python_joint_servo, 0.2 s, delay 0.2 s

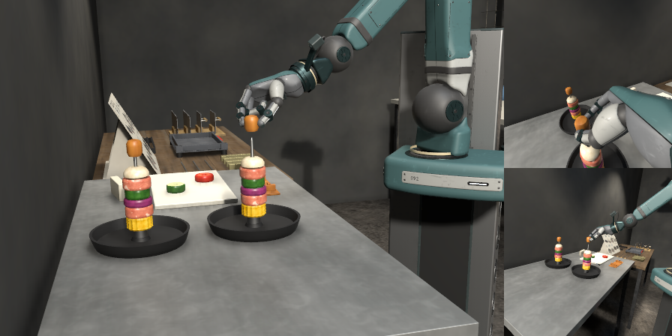R joints 39 -9 141 -12 64, 452 -271 1063, 77 7 -63, 9 -100 0, 11, tips 15 28 124, 15 66 125, 7 44 64. Torso joints 569. Base. Camera 1381 233 1200, -86 -47 -21, -47 88 -3
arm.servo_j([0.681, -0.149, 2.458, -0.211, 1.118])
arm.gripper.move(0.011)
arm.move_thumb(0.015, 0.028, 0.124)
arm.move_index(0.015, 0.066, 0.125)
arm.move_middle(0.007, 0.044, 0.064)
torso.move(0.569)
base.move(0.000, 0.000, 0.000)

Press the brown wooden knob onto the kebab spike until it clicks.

arm.servo_j([0.686, -0.125, 2.476, -0.253, 1.116])
arm.gripper.move(0.000)
arm.move_thumb(0.016, 0.034, 0.123)
arm.move_index(0.016, 0.061, 0.124)
